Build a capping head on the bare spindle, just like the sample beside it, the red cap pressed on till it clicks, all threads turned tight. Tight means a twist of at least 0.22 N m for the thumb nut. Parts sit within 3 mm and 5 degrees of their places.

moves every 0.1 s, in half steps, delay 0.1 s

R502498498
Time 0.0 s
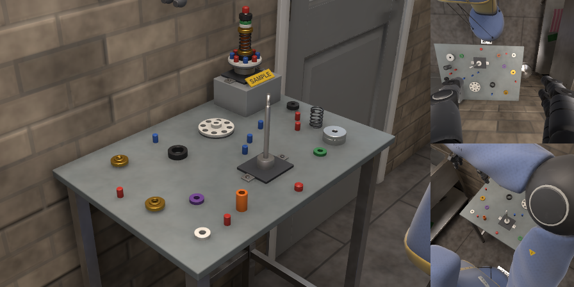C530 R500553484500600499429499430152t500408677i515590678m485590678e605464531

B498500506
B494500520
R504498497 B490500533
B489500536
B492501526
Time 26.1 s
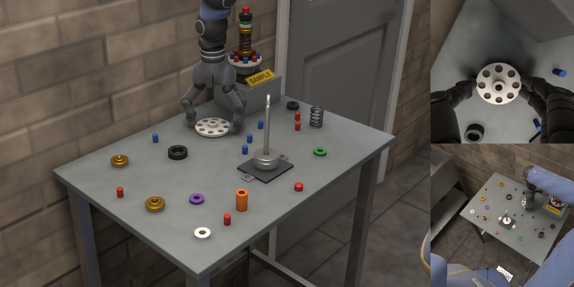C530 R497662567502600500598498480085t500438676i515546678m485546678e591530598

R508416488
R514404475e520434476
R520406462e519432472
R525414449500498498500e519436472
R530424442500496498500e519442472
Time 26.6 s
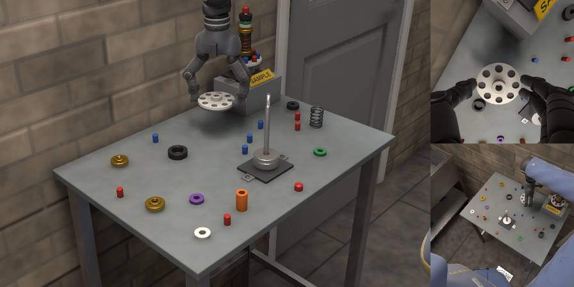C530 R500639561501600500598499481085t500438676i515546678m485546678e598516595

R535428435500492498500e522444474
R543432431498490498500e522448474
R548438428498490498500e522450476
R552446428498488498500e520454476
R556454427498488498500e520458478
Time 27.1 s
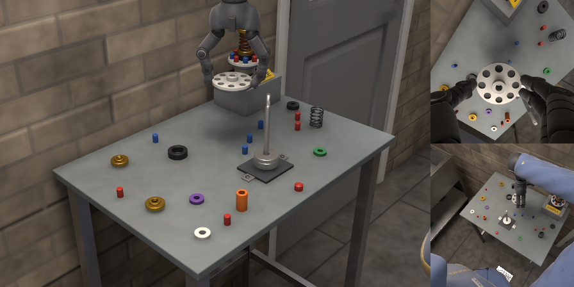C530 R511620543501600500599499488085t500438676i515546678m485546678e606503590

R560462426500490498500e521462480
R557472433500492498500e515470481
R549484445498494498500e509478484
R536500463498496498500
R520512478
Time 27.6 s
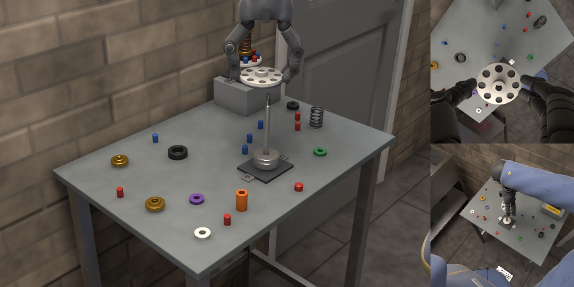C530 R526610524501600501600499496085t500438676i515546678m485546678e612495587

R507512493
hold
hold
R501504504
R501516504
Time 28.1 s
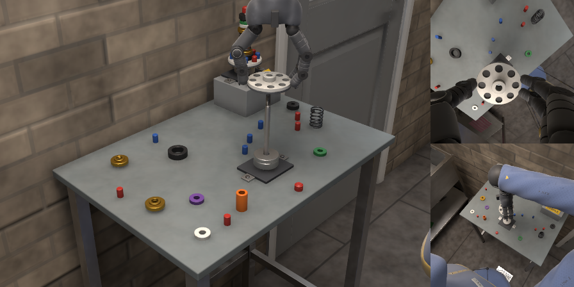C530 R529611520502600500600498497085t500438676i515546678m485546678e612495587

R500526502
R498528502
R498526502
R501526504
R501530504
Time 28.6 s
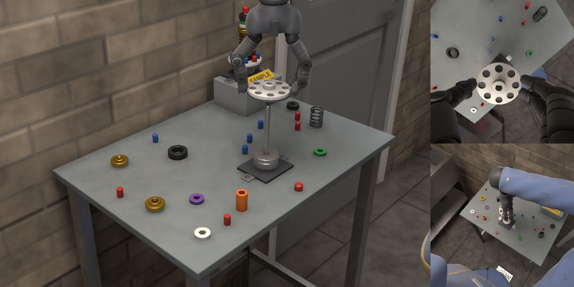C530 R529616520502600500600498497085t500438676i515546678m485546678e610498588

R500542502
R500556502
R500564502
R501566504
R501566504
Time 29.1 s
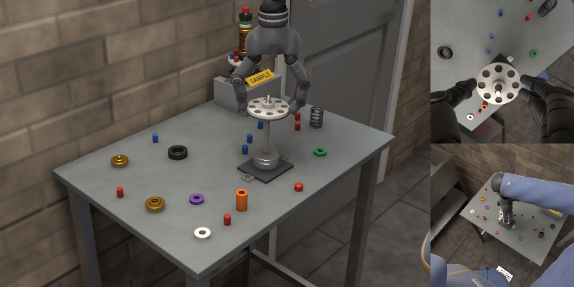C530 R529628520502600500600498497085t500438676i515546678m485545678e604505591

R501564504
R501556504
R501546504
R501534504
R500524502
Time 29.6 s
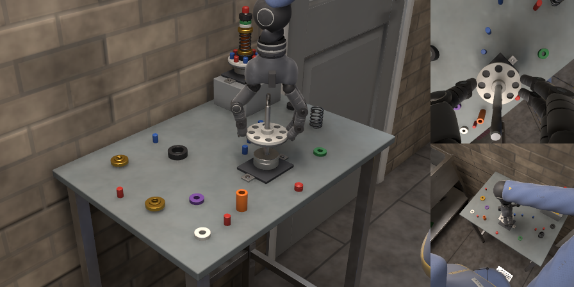C530 R529644520502600500600498497085t500438676i515546678m485545678e598515594

R500514502
R501506504
hold
hold
Rt500511500i500508500m500492499
hold
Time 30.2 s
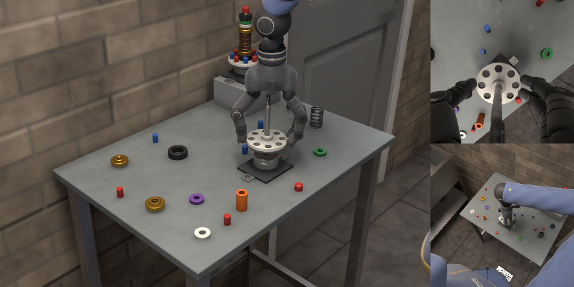C530 R529647520502600500600498497085t500437676i515546678m485545678e597517595

Ri500508500
Ri500508500m500491499
Ri500505500
Ri500502500
hold
hold
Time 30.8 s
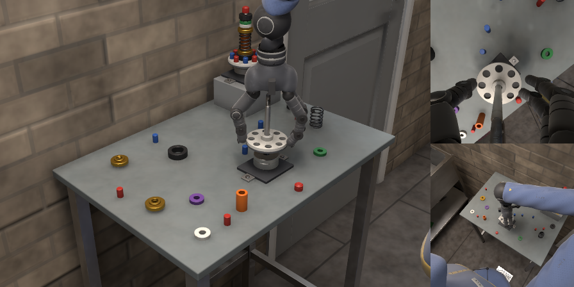C530 R529647520502600500600498497091t500438676i515556678m485546678e597517594

hold
R501502504494498501500
R501502504486498502500
R501504506480500504500
R501506506474500505500
R501514508470500503500
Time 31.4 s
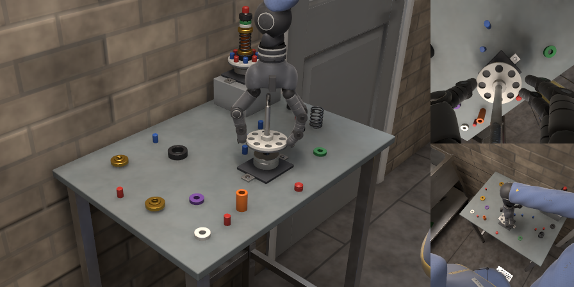C530 R529647520500599490600500497091t500438676i515556678m485546678e602521600

R501522508468500504500e548556552
R501528506470500505500
R501530504474500505500
R501526504482500503500
R501520504488500502500
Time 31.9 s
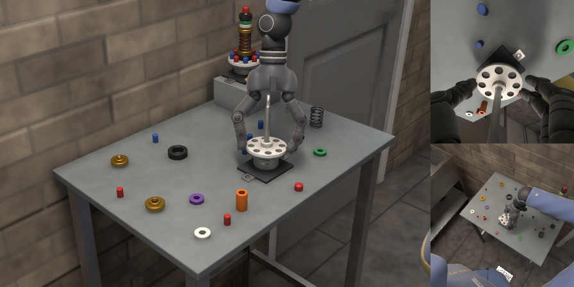C530 R529652521497594466600503498090t500438676i515556678m485546678e615536614

R500514502
hold
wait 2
Rt500505500m500495500
Rt500501500m500500501
Rt500498500i500502500m500502500
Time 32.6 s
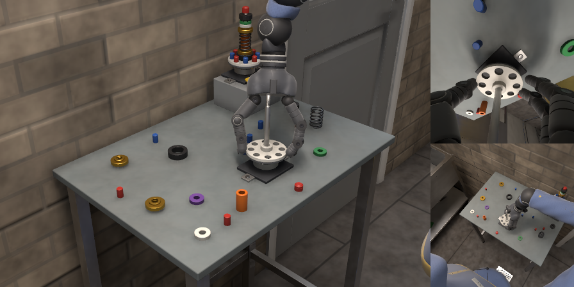C530 R529654521496593463600503497090t500438676i515556678m485546678e617540617

Rt500497500i500503500m500503500
Rt500496500i500505500m500504499
Rt500496500m500504500
Rt500499500i500501500m500506500
Rt500503500m500510500
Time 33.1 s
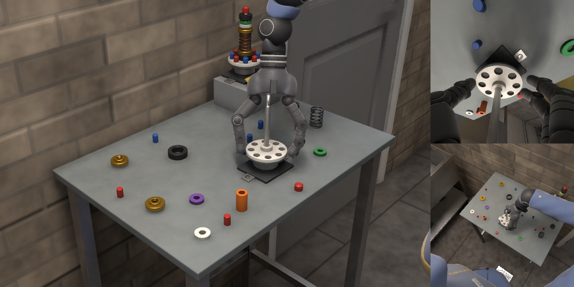C530 R529654521496593463600503497099t500434676i515560678m485551678e617541617

Rt500504501
Rt500504501
hold
Rt500502500
hold
Rt500502500
hold
R501496504t500501500i500492500m500492500
R501482506i500489500m500488500
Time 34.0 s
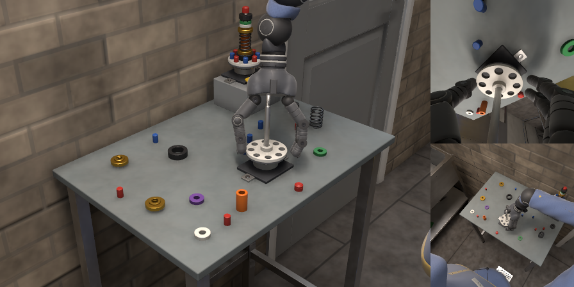C530 R529654521496593463600503497100t500437677i515560678m485560678e617541617

R497472515502502500500i500489500m500488500
R489472530506502501500i500488500m500488500
R480480550514504500500i500488500m500488500e493456481
R474490570520506500500i500488500m500488500e485450474
R468502581527508501500i500488500m500488500e476452470
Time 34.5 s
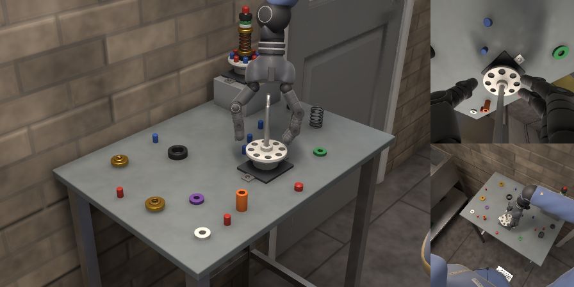C530 R527648527495595468600504496084t500438677i515544678m485544678e619535615

R466512585529508501500i500487500m500488500e468458467
R467518579526508499500i500487500m500488500
R470524570522506500500t500503500i500497500m500497500
R479528551514504501500t500508500i500499499m500499499
R487528531t500505500i500496500m500496500
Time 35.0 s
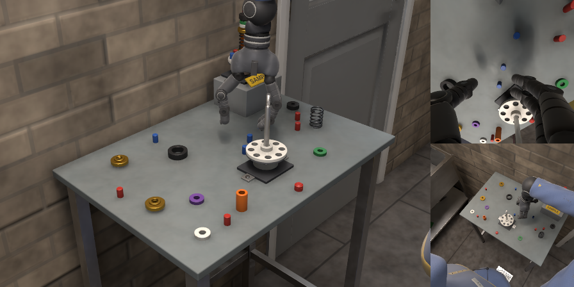C530 R518650548493599490599506490067t500438677i515528678m485528678e613527610

R495522515t500511500
R497512509502500500500t500512500i500495500
R499506504t500512500i500497500m500496500
Rt500512500
Rt500512500
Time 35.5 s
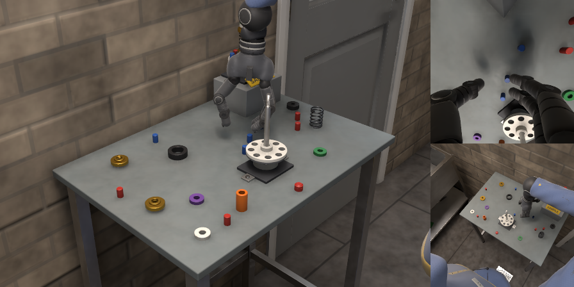C530 R516654552493600493599506489048t500453677i515524678m485524678e611529609

Rt500512500
Rt500512500
Rt500512500
Rt500502499i500497499m500498499
Rt500503500i500499500m500501500
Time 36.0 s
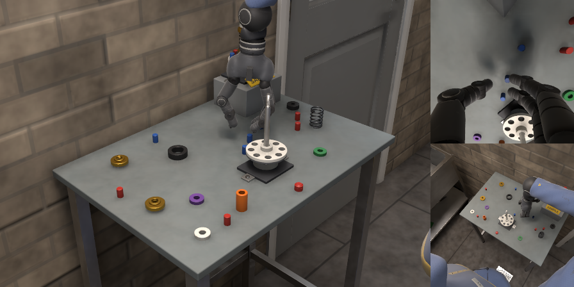C530 R516654552493600493599506489029t500471677i515523678m485522678e611529609

R505508503t500502500i500498500m500499500
R514516508t500507499i500497499m500497499
R516526509t500501500i500501500m500500501
R511532506t500501500m500501500
R505532503e489506498
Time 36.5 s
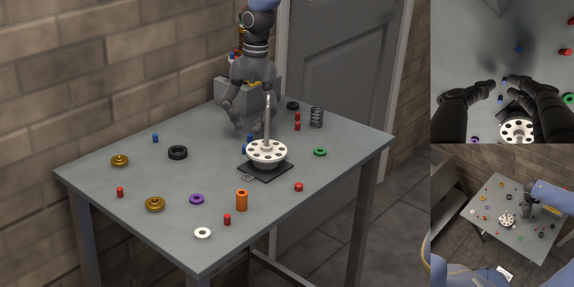C530 R519657553493600493599506489022t500476676i515520678m485520677e612531611

R501528504m500501500
R500520502
hold
hold
hold
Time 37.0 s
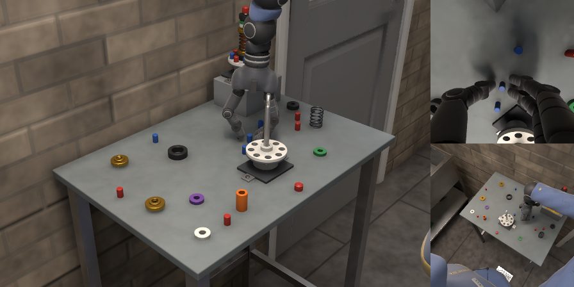C530 R519662553493600493599506489024t500476676i515522678m485522678e611533611

Rt500505499m500495498
hold
Rm500495498
Rt500504499m500495498
Rt500504499m500495498
Rt500504499m500495498
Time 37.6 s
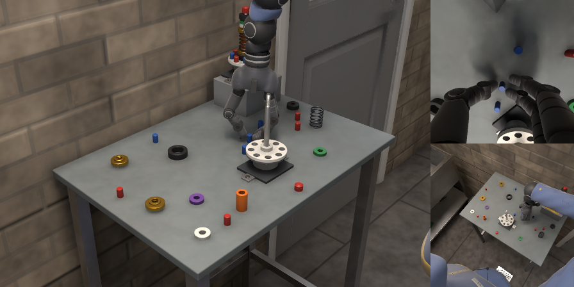C530 R519662553493600493599506489016t500481675i515522678m485516675e611533611

Rt500504500m500496499
Rm500496499
Rt500503500m500496499
Rt500503500
Rt500504500
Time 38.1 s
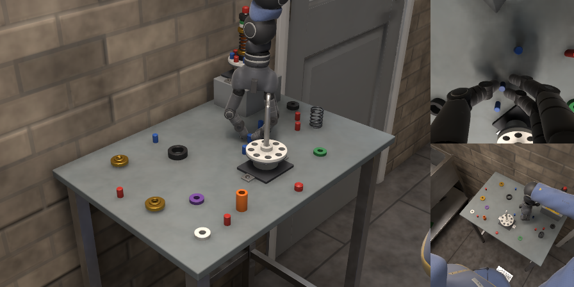C530 R519662553493600493599506489011t500484676i515522678m485513675e611533611

hold
R499502504
R501486504
R502468500
R507452482500504500500
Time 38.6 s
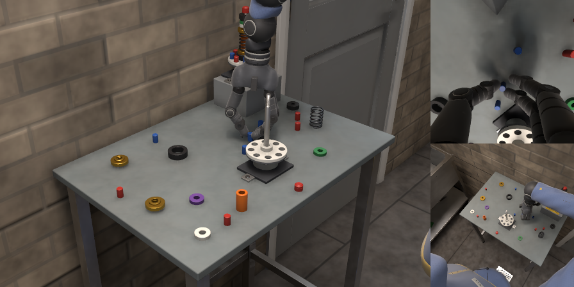C530 R519660553493600493599506489011t500485676i515522678m485514675e612533611

R512444465500508500500
R519446446500512500500e496454476
R524456431500512500500e487456472
R526470430500508498500e481466473
R522482443500504498500e480478477
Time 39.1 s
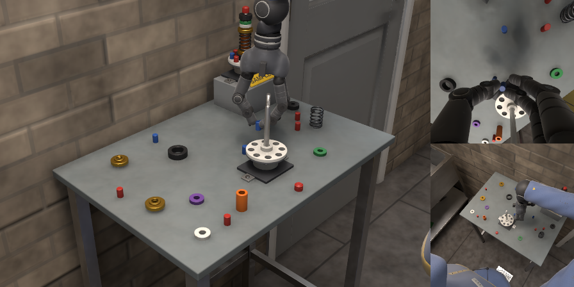C530 R524646539492600494598507481011t500485676i515522678m485514675e613523608

R514498463e481488483
R507508481e482496489
R503510493e486498492
R502506498e491496494
R500504500498500500500e493496493
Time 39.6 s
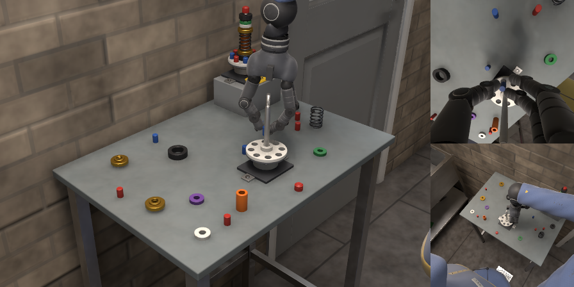C530 R527645531492600495598506480011t500485676i515522678m485514675e610521605

hold
hold
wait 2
R501506504
R499510504
R498512502500502500500
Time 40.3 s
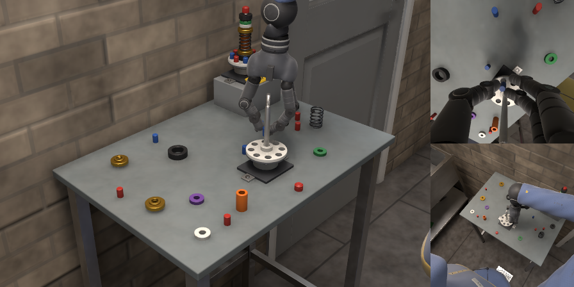C530 R527645531492600494598506480011t500485676i515522678m485514675e611522605

R498512502
R498512502
R498512502
R500512502
R500512502
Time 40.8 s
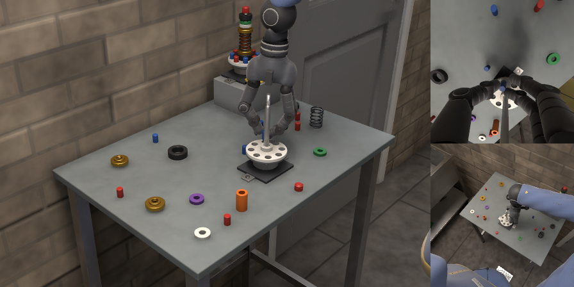C530 R527648531492600494598506479011t500485676i515522678m485514675e609523606

R501512504
R499512504
R498510502
hold
R500504502
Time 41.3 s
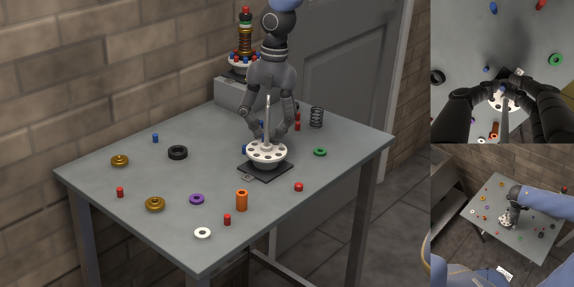C530 R527650531492600494598506479011t500485676i515522678m485514675e608525606

hold
hold
Rt500498499m500502499
hold
Rt500498499
Rt500497499m500502499
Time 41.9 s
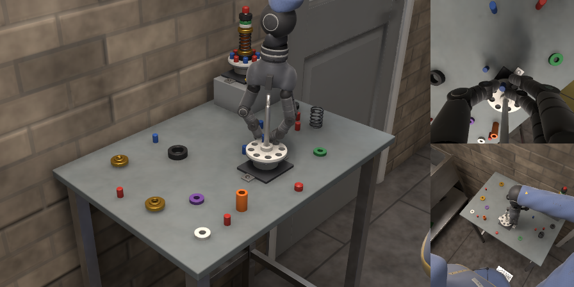C530 R527650531492600494598506479013t500483676i515522678m485515674e608525606

Rt500496500m500503500
Rt500495501m500505502
Rt500495501m500502501
Rm500500501
Rm500499501
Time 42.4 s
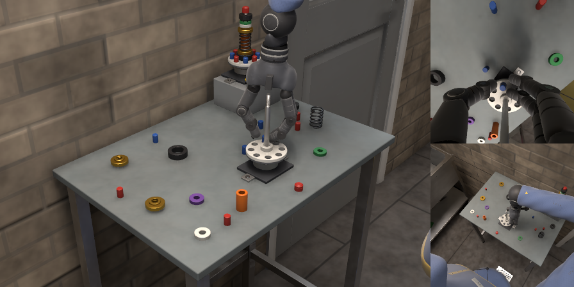C530 R527650531492600494598506479021t500478676i515522678m485519675e608525606

hold
hold
R501484504m500504502
R501468506
R506464511500502500500
R514474522500510500500e522474496
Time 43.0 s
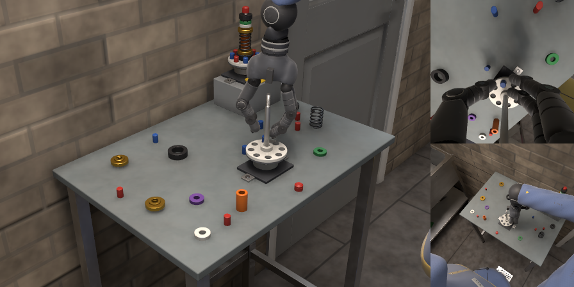C530 R527645531492600494598507479023t500476676i515522678m485522678e610523606

R528492544500526500500e539486511
R542508564500544500500e553502525
R552518578500562500500e563514533
R559524583500574500500e567518535
R560528587500580500500e568520530
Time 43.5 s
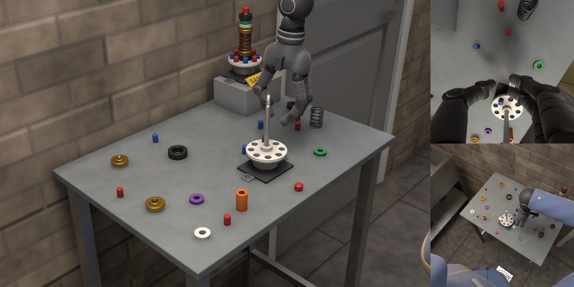C530 R537645546490599498582507443023t500476676i515522678m485522678e624523612

R558526585500578498500e566518527
R552524578500568498500e559516522
R544526567502552498500e548514518
R530528545502530500500e526512510
R517526525502514500500
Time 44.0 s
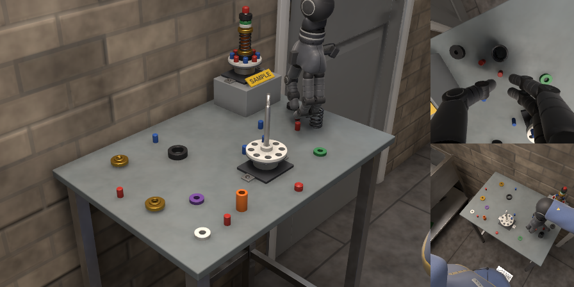C530 R552651566491600503535506407023t500476676i515522678m485522678e644530621

R504518511
R501512506
hold
hold
hold
R500520502
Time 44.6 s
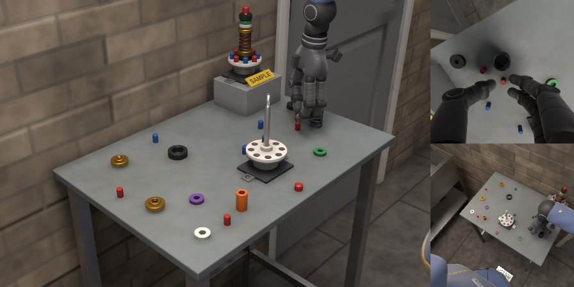C530 R553654568491600504532507406023t500476676i515522678m485522678e646532622

R500536502
R501542504
R501536504
R500522502
hold
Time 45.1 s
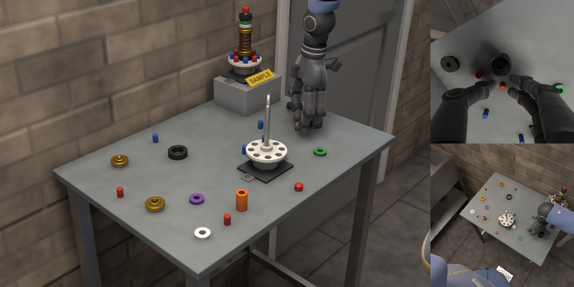C530 R553661568491600504532507406023t500476676i515522678m485522678e644537623

R500504502
hold
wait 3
R498504500
hold
hold
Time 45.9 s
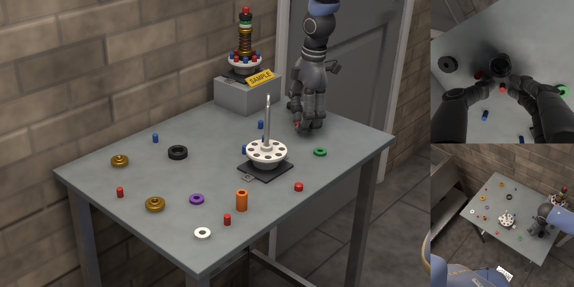C530 R553662568491600504532507406023t500476676i515522678m485522678e643538624

hold
Rt500505499m500495498
hold
Rm500495498
Rt500504499m500495498
Rt500504499m500495498
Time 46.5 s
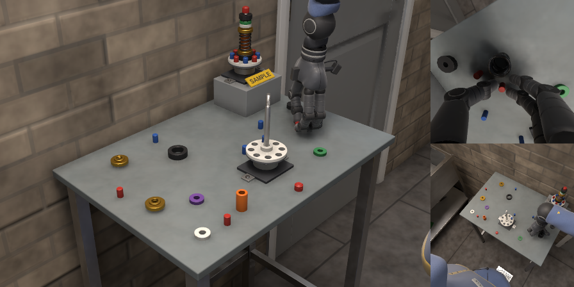C530 R553662568491600504532507406017t500481675i515522678m485518676e643538624

Rt500504499m500495498
Rt500504500m500496499
Rm500496499
hold
hold
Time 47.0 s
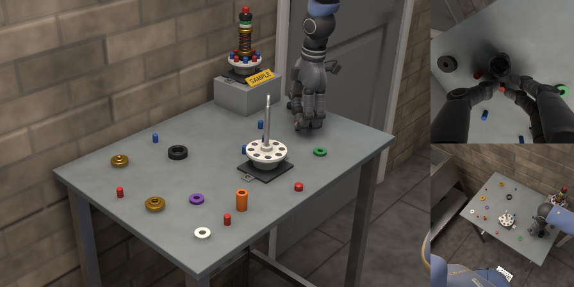C530 R553662568491600504532507406011t500484675i515522678m485514675e643538624

hold
R500486502
R498470500e502470489
R492458487500496500500e493458483
R483454471500494498500e476456480
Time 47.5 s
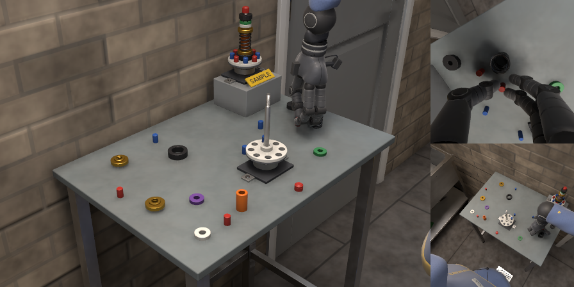C530 R553658567491600504533507406011t500484676i515522678m485514675e644535623

R472458448500488498500e452454472
R466462433500484500500e439456466
R464470421498482500500e428462462
R461476418498482500500e424464461
R461480418498482500500e419468457
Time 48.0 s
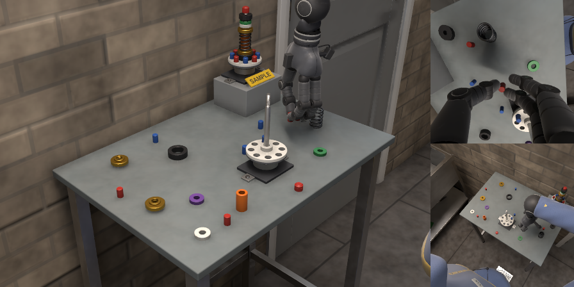C530 R545646550491600503545506411011t500484676i515522678m485514675e632526616

R463484419498482500500e421472455
R467492427498488500500e425478456
R471500440498494500500
R481508463
R491514481
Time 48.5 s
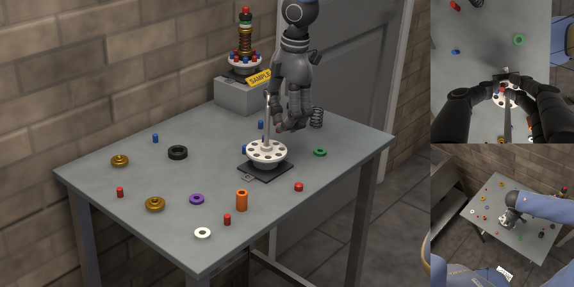C530 R536643530491600501554506416011t500484676i515522678m485514675e614520606

R497514494
hold
R498504502
hold
hold
hold
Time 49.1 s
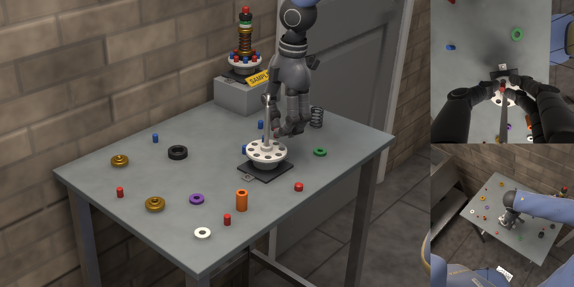C530 R535645528491600501554506416011t500484676i515522678m485514675e610521605

hold
R500506502
R500510502
R500512502
R500512502
R500512502
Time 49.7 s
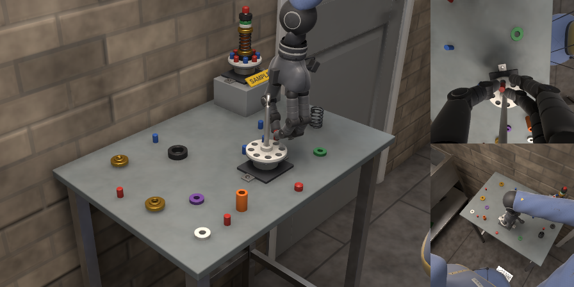C530 R535647528491600501554506416011t500484676i515522678m485514675e610522605

R499512504
R499512504
R498512502
R500512502
R500512502
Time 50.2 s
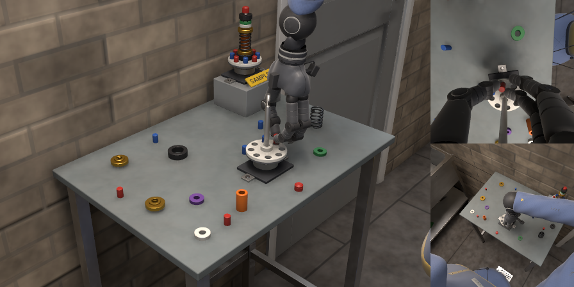C530 R535649528491600501554506416011t500484676i515522678m485514675e609524606

R500510502
hold
hold
hold
Rt500498499m500502499
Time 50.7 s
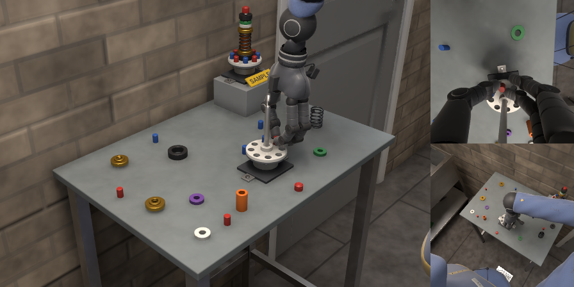C530 R535650528491600501554506416011t500484676i515522678m485514675e608525606

hold
Rt500498499
Rt500497500m500502500
Rt500495501m500504501
Rt500495501
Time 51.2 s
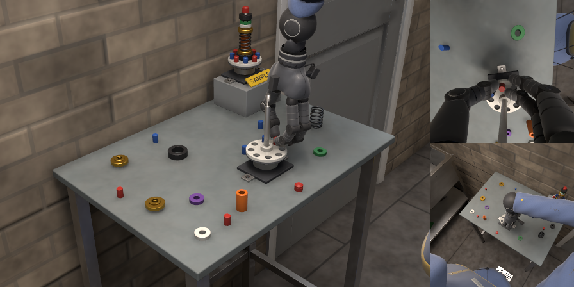C530 R535650528491600501554506416015t500481675i515522678m485516674e608525606

Rt500496501m500501501
hold
Rt500498501
Rt500499501m500499501
hold
Rm500500501
R499500504m500505502
R499484504m500505502
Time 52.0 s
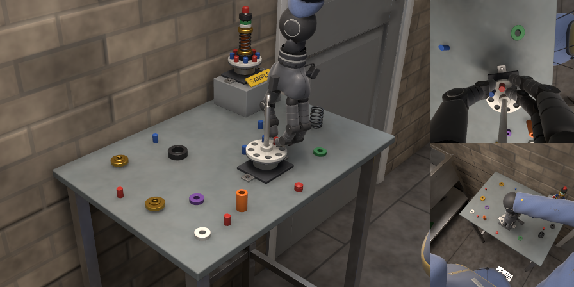C530 R535650528491600501554506416021t500476677i515522678m485518676e608525606

R499468504e505464483
R499462514500502500500
R497468529502506500500
R491486554500516500500
R487500577500526500500
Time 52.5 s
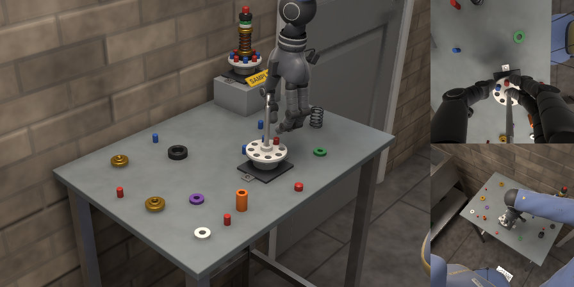C530 R535642532490600502552507415024t500476677i515522678m485522678e613520605

R486512590500532500500
R486518592500534500500e523512516
R486526594500536500500e519514515
R486530594502536500500e515518516
R489536585502532500500e508522513
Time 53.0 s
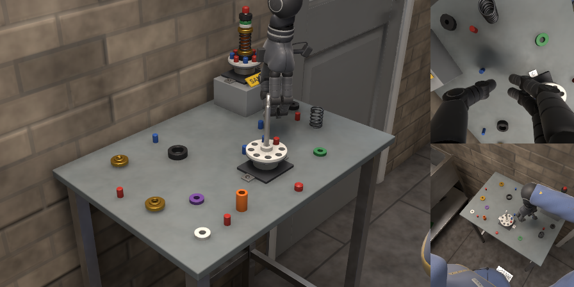C530 R531646556492600504523505403024t500476677i515522678m485522678e622525612

R489538573502526500500e504520511
R493536550502516502500e497516507
R497530527e494510503
R498520513
R499510506500500500500
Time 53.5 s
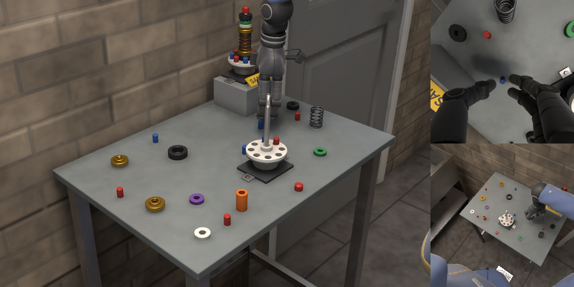C530 R529654570493600506507506400024t500476677i515522678m485522678e624531616

hold
hold
hold
R500520502
R500536502
R501542504
